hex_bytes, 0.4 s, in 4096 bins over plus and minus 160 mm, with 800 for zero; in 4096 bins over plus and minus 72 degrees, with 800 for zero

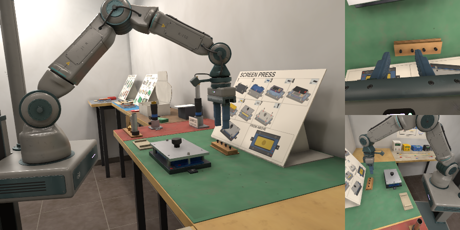R 152 180 898, 0 100 0, -30 0 95, 46. Base. Camera 283, -1 16 99, 100 6 0

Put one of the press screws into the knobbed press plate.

6E27F49FB7F88025B294D800800800
